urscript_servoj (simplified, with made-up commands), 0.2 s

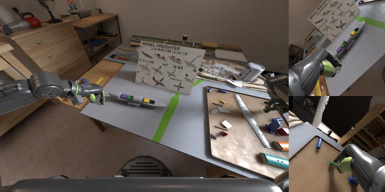R joints 71 67 -80 48 47 -83 99, 409 -742 50, -2 -9 -100, -37 -92 9, 0, tips 16 39 124, 17 53 126, 6 45 63, -10 43 56, -22 42 51. L joints 95 77 -94 132 76 -56 28, 395 221 142, 0 -1 -100, -84 54 -1, 0, tips 15 -41 124, 24 -49 125, 6 -50 125, -10 -41 61, -21 -40 55. Torso joints 279. Base. Head 0 49. Camera 98 -1 536, 65 0 -76, 0 -100 0
right: servoj([1.2445, 1.1781, -1.3972, 0.8421, 0.8183, -1.4514, 1.7298])
right: rq_move(255)
right: set_thumb([0.016, 0.039, 0.124])
right: set_index([0.017, 0.053, 0.126])
right: set_middle([0.006, 0.045, 0.063])
right: set_ring([-0.010, 0.043, 0.056])
right: set_little([-0.022, 0.042, 0.051])
left: servoj([1.6639, 1.3397, -1.6418, 2.3091, 1.3195, -0.9708, 0.4844])
left: rq_move(255)
left: set_thumb([0.015, -0.041, 0.124])
left: set_index([0.024, -0.049, 0.125])
left: set_middle([0.006, -0.050, 0.125])
left: set_ring([-0.010, -0.041, 0.061])
left: set_little([-0.021, -0.040, 0.055])
set_torso([0.279])
set_base([0.000, 0.000, 0.0000])
set_head([-0.0011, 0.8598])

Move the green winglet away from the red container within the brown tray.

right: servoj([1.2755, 1.1766, -1.4796, 0.8351, 0.8603, -1.4245, 1.7491])
right: set_thumb([0.018, 0.050, 0.121])
right: set_index([0.018, 0.042, 0.122])
right: set_ring([-0.010, 0.042, 0.056])
left: servoj([1.6657, 1.3398, -1.6405, 2.3092, 1.3223, -0.9728, 0.4837])
left: set_thumb([0.015, -0.044, 0.123])
left: set_index([0.023, -0.047, 0.124])
left: set_middle([0.006, -0.048, 0.124])
left: set_ring([-0.010, -0.042, 0.061])
set_torso([0.278])
set_base([0.000, 0.000, -0.0001])
